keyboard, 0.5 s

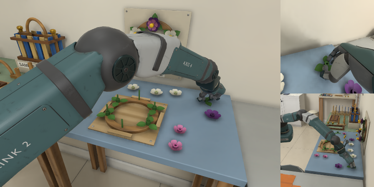R 282 404 607, -10 93 36, 96 0 27, 9, tips 18 30 107, 18 64 108, 6 43 74. Base. Camera 407, 1 52 85, 100 -2 0

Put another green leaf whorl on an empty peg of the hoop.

> x7 thumb 0 3 0 index 1 -4 0
